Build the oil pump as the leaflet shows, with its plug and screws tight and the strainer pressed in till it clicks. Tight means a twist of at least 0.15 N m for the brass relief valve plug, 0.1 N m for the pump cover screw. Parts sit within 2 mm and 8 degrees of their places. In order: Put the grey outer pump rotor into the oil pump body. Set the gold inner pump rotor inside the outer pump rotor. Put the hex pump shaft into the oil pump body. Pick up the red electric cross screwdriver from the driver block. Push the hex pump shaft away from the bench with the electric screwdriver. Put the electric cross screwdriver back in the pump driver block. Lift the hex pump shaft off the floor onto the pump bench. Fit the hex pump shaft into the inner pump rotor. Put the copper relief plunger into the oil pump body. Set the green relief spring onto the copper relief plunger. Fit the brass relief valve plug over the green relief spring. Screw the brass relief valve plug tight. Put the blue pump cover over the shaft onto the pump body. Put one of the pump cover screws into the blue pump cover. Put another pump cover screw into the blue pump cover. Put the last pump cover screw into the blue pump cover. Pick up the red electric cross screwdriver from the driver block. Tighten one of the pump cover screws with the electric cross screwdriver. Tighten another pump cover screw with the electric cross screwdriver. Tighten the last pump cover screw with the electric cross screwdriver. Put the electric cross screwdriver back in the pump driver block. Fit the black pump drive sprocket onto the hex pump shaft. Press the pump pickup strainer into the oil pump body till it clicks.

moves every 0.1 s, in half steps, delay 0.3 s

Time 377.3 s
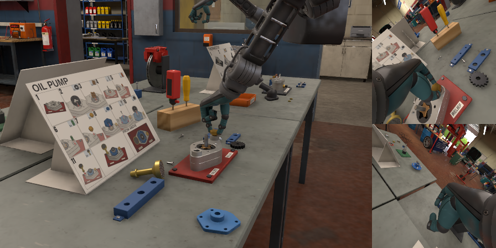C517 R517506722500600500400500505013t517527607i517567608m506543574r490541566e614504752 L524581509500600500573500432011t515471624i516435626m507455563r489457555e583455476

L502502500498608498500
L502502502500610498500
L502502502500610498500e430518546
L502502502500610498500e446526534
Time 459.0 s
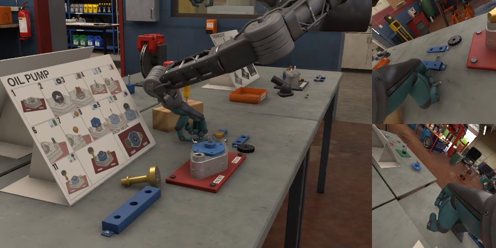C517 R518506722500600500400500505013t517527607i517567608m506543574r490541566e614504752 L506603550500600499408500461000t517465606i519443608m506457572r490459564e552520504

L498490500i501503499
hold
hold
hold
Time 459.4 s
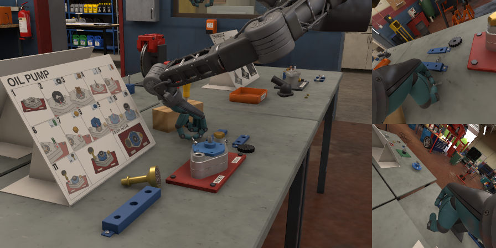C517 R518506722500600500400500505013t517527607i517567608m506543574r490541566e614504752 L506601550500600500408500461000t517465606i519444608m506456569r490459561e552519503

L502478500
L500452500
L498422498
L500406498
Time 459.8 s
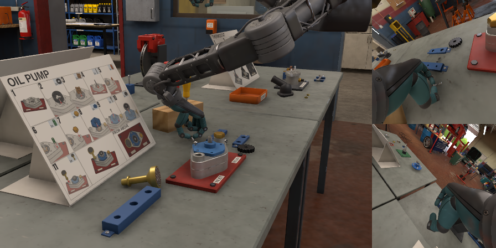C517 R518506722500600500400500505013t517527607i517567608m506543574r490541566e614504752 L506601550500600499408500461000t517465607i519444608m506457569r490459561e552519503

L502398496500496500500
L502406488498488502500e512458464
L506434468496472506500
L508464448494454508500
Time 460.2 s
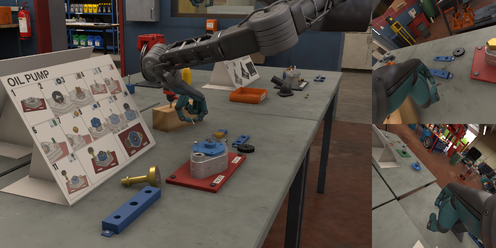C517 R518506722500600500400500505013t517527607i517567608m506543574r490541566e614504752 L506588550500600500408499461000t517465607i519444608m506457568r490459561e553514499

L512488432492440510500
L510498428492434512500t502497499i500502499
L510502426490434512500
L510500426488434510500
